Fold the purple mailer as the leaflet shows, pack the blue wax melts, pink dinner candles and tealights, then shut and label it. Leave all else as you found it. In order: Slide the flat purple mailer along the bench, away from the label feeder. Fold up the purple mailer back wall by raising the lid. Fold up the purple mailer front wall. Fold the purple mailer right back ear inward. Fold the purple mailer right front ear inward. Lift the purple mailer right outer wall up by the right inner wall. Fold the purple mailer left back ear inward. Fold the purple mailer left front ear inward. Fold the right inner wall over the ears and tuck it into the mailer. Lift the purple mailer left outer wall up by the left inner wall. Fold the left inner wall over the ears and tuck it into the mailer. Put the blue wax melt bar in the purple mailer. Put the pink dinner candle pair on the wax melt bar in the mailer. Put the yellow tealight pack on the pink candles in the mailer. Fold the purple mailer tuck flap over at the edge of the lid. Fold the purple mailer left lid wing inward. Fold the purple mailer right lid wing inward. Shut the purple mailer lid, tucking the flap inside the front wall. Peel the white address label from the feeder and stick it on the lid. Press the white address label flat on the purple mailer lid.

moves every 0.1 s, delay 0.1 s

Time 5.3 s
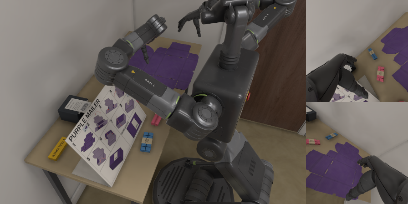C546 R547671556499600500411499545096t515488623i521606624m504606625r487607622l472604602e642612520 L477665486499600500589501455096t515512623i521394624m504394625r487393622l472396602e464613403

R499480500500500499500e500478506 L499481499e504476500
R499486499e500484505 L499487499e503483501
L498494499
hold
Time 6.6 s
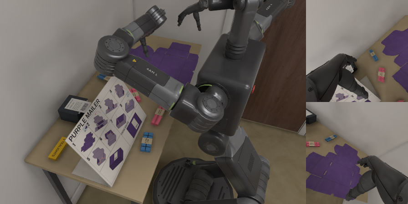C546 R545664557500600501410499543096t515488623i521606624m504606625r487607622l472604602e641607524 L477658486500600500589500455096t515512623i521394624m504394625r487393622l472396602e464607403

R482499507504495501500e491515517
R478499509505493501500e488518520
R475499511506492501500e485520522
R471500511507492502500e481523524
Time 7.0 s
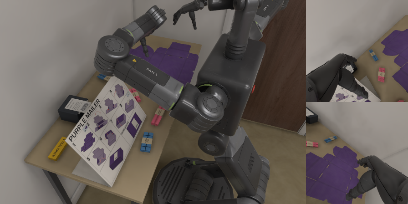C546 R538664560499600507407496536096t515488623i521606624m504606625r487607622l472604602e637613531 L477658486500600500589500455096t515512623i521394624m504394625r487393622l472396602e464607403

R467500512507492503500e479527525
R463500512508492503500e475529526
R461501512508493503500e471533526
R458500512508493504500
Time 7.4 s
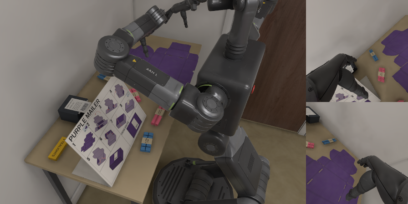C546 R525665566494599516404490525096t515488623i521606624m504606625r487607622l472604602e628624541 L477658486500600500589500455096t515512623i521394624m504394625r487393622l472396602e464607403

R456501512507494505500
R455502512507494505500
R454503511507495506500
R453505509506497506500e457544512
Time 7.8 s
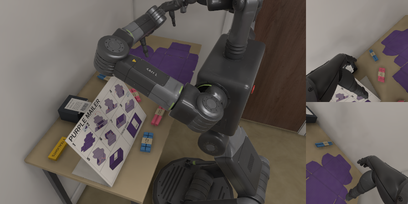C546 R507666571487596523403482517096t515488623i521606624m504606625r487607622l472604602e613640549 L476658486500600500589500455096t515512623i521394624m504394625r487393622l472396602e464607403

R454507507505498505500e454544508
R455511506503499505500e452548503
R457514505502500504500e452548497
R459518502500502503500e452546492
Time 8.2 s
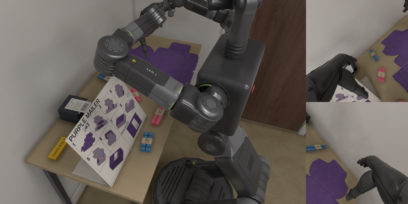C546 R490670574480594527404476514096t515488623i521606624m504606625r487607622l472604602e595657550 L476658486500600500589500455096t515512623i521394624m504394625r487393622l472396602e464607403

R461521498499502502500e452544487
R463524495498503501500e453542482
R465528492497503500500e454541478
R467532488496503499500e456538474
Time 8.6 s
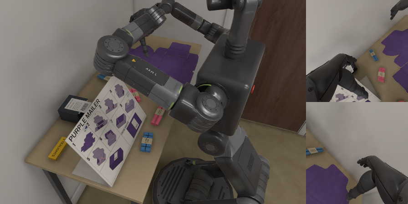C546 R475679573480595525405475518096t515488623i521606624m504606625r487607622l472604602e577673544 L476658486500600500589500455096t515512623i521394624m504394625r487393622l472396602e464607403

R470535484494503498500e458535471
R473536481494503497500e460531468
R475537478493502495500e463528467
R477537474493501495500e466524466
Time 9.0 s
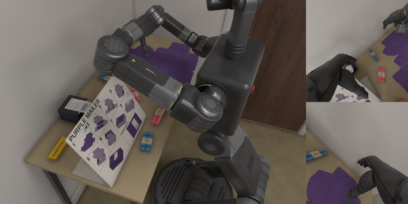C546 R465694567484597517405481523096t515488623i521606624m504606625r487607622l472604602e561685533 L476658486500600500589500455096t515512623i521394624m504394625r487393622l472396602e464607403

R480536472493501494500e469521466
R483533470494500494500e473517467
R486531470494500494500e476515469
R488527471494500495500e480512472
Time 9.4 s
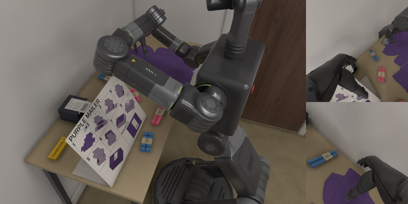C546 R458707556492599508404490525096t515488623i521606624m504606625r487607622l472604602e551693520 L476658486500600500589500455096t515512623i521394624m504394625r487393622l472396602e464607403

R490524473495500495500e482509474
R492520476496499495500e485506478
R494516479496499496500e488505482
R496512484497499497500e492504487
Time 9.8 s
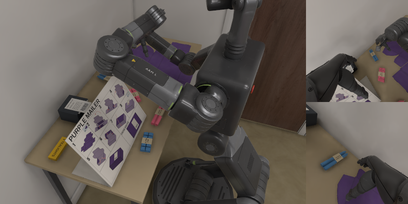C546 R455716547498600502403498524096t515488623i521606624m504606625r487607622l472604602e545696511 L476658486500600500589500455096t515512623i521394624m504394625r487393622l472396602e465607403

R497506489e495502492
R499502493e497500496
R500500497500500500500e499500498
hold
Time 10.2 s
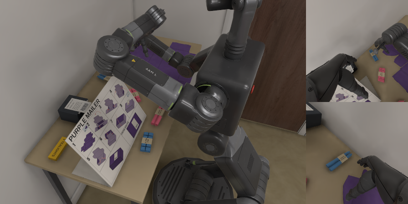C546 R454718544500600500403500524096t515488623i521606624m504606625r487607622l472604602e544696509 L476658486500600500589500455096t515512623i521394624m504394625r487393622l472396602e465606403

hold
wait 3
R501497498
hold
R501497498
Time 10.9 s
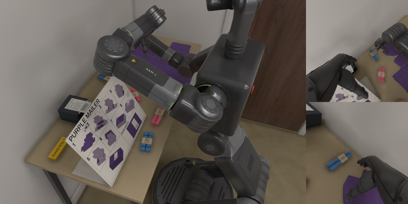C546 R454718544500600500403500524096t515488623i521606624m504606625r487607622l472604602e544696509 L476658486500600500589500455096t515512623i521394624m504394625r487393622l472396602e465607403

hold
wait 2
B499499500
B497494500
B494486500
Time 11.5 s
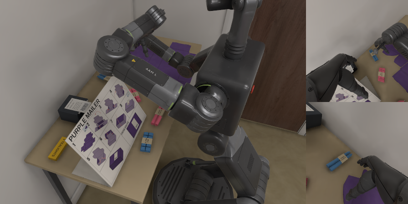C546 R454718544500600500403500524096t515488623i521606624m504606625r487607622l472604602e544696509 L476658486500600500589500455096t515512623i521394624m504394625r487393622l472396602e465607403

B490477499
B487469499
B483462498
B481455499
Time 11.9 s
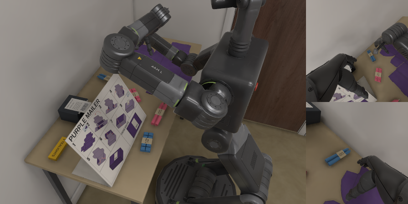C546 R463718551500600500403500524096t515488623i521606624m504606625r487607622l472604602e555696518 L485658493500600501589500455096t515512623i521394624m504394625r487393622l472396602e475606412

B478450498
B476445498
B473440498
B473437498
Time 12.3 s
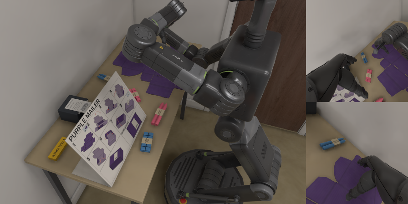C546 R481718566500600500403500525096t515488623i521606624m504606625r487607622l472604602e574696533 L503658508500600500589500454096t515512623i521394624m504394625r487393622l472396602e493607428

B472435498
B471433498
R500499499 B470433498
B471434498
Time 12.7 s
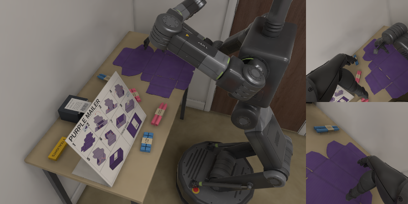C546 R505718585500600500403500525096t515488623i521606624m504606625r487607622l472604602e597696552 L526658528500600500589500454096t515512623i521394624m504394625r487393622l472396602e516607447

B472436497
B473438498
B474441498
B476446499
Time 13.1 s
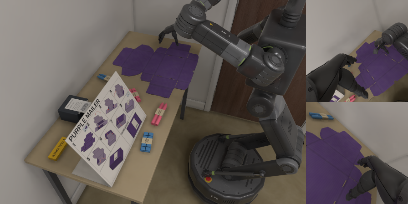C546 R528718604500600500403500526096t515488623i521606624m504606625r487607622l472604602e619696569 L549658546500600500588500453096t515512623i521394624m504394625r487393622l472396602e538607465

B479452498
L500499497500500500500 B482459498
L499499497 B485466499
B489474500
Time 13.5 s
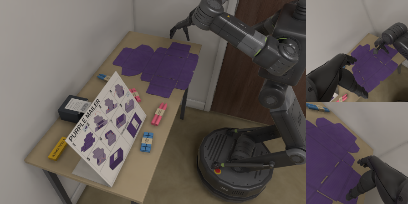C546 R545718617500600500404500526096t515488623i521606624m504606625r487607622l472604602e634696581 L566658560500600500588500453096t515512623i521394624m504394625r487393622l472396602e553607477

B492481500
B496490499
hold
hold
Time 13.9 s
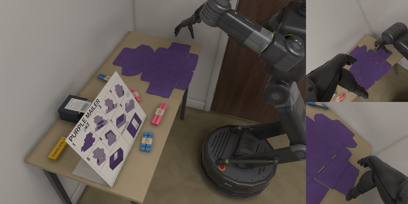C546 R551718622500600500404500527096t515488623i521606624m504606625r487607622l472604602e639696585 L572658564500600500588500453096t515512623i521394624m504394625r487393622l472396602e557607480

hold
hold
hold
hold
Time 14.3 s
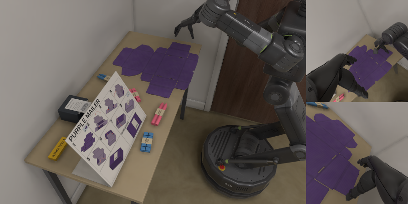C546 R550718621500600500404500526096t515488623i521606624m504606625r487607622l472604602e639696585 L571658564500600500588500453096t515512623i521394624m504394625r487393622l472396602e557607481

hold
hold
hold
Rt504502501i500502499
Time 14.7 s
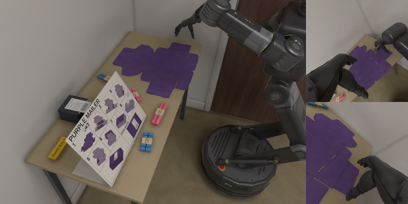C546 R550718622500600500404500527096t515488623i521606624m504606625r487607622l472604602e639696585 L571658564500600500588500453096t515512623i521394624m504394625r487393622l472396602e557607481

Rt531521502i501510496m500507499r500502499
Rt555551491i503526485m500518496r499512496l498504498
Rt555579471i505533477m500532489r497520491l494509493
Rt521589454i505528477m500537480r496532480l490515487
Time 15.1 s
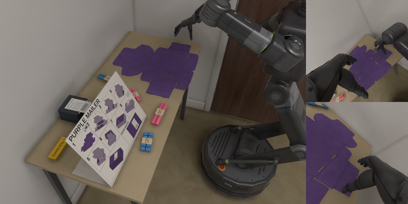C546 R550718622500600500404500527087t558518622i523621617m504619623r487614619l471606601e639696585 L571658564500600500588500453096t515512623i521394624m504394625r487393622l472396602e557607481

Rt490569460i503518483m501524485r496525482l490516485
Ri501508491m501511491l493511488
Rt485515492m500506494r499506493
Rt491506497i500501499l499502497
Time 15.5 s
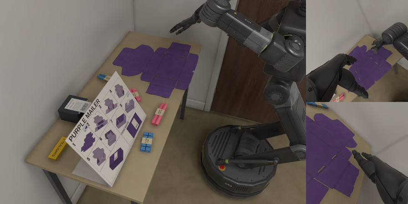C546 R550718622500600500404500527031t563599577i526641600m505649606r483642600l461621587e639696585 L571658564500600500588500453096t515512623i521394624m504394625r487393622l472396602e557607481

Ri501503496 L501499499
Ri501503496 L504501500501499497500
Ri500501499 L508504502502498492500
L514509505504497486500
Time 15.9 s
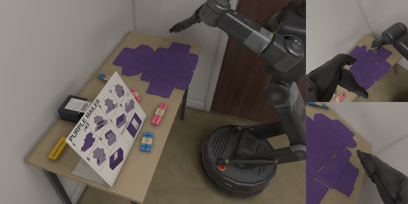C546 R550718622500600500404500527028t556604575i527641600m504653602r482644597l460623585e639696585 L572659564502600501588498453096t515512623i521394624m504394625r487393622l472396602e557608481

L521512508506495480500e494516500
Ri500501498 L528514511508492472500e494520502
L534512515509489465500e492526500
L539509518509486458500e491533500
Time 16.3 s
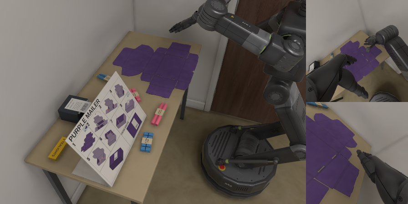C546 R550718622500600500404500527029t556604575i526642599m504653602r482644597l460623585e639696585 L581664568530595509588476459096t515512623i521394624m504394625r487393622l472396602e555615482

Ri500501499 L541503520509482452500e492538501
Ri500501499 L540495523508478446500e492542498
L535486526506474440500e493547496
Ri500502497 L526476529504470433500e495550495
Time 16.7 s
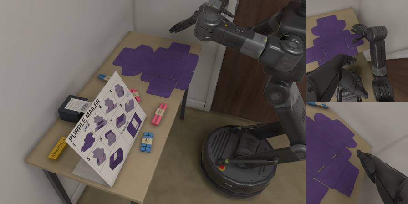C546 R550718622500600500404500527028t556604575i526641600m504653602r482644597l460623585e639696585 L598663578575557532565429474096t515512623i521394624m504394625r487393622l472396602e552630481

Ri500501498 L510469530500466427500e498556494
L490465531496464422500e501560491
Ri500501499 L465467530493463417500e505562489
Ri500501499 L438474527490462412500e509563486
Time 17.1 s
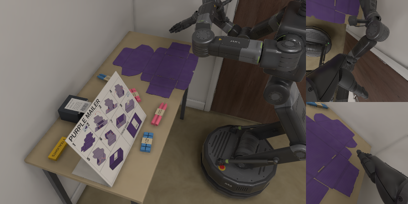C546 R550718622500600500404500527028t556604575i526640601m504653602r482644597l460623585e639696585 L600649591571482568486402488096t515512623i521394624m504394625r487393622l472396602e552651479

L411487521489461407500e513562483
Ri500502498 L390504511490462407500e516559481
Ri501503496 L379519497493462411500
L381530482496464419500
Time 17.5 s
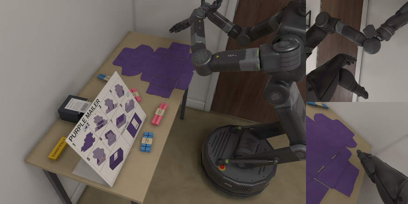C546 R550718622500600500404500527029t556604575i526642599m504653602r482644597l460623585e639696585 L563644600483457589410470469096t515512623i521394624m504394625r487393622l472396602e557672472

Ri500501499 L388536470499465427500
Ri500502498 L396541459502465434500
Ri500501499 L407542450504466441500
Ri500501498 L419543444506467447500e510520483
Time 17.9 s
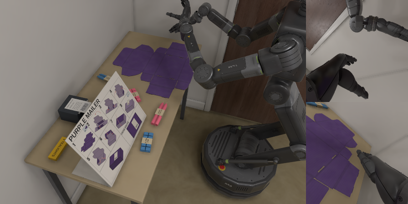C546 R550718622500600500404500527029t556604575i527643598m504653602r482644597l460623585e639696585 L519660588426505567442545433096t515512623i521394624m504394625r487393622l472396602e561682464

L430543440507467451500e508516484
L442543438507468456500e507513485
Ri500500499 L453543437507470459500e507512486
Ri500500499 L464541439508472463500e507510487
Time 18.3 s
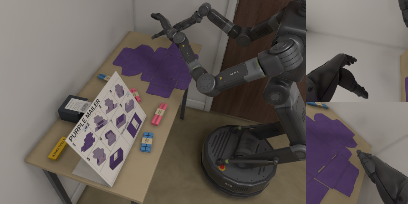C546 R550718622500600500404500527028t556604575i526641600m504653602r482644597l460623585e639696585 L493679565422551537510568427096t515512623i521394624m504394625r487393622l472396602e563688458

L473539441507473466500e506509488
Ri501504495 L481536445506475470500e505507489
L488533451506477473500e504506490
L493529457505479477500e504505491
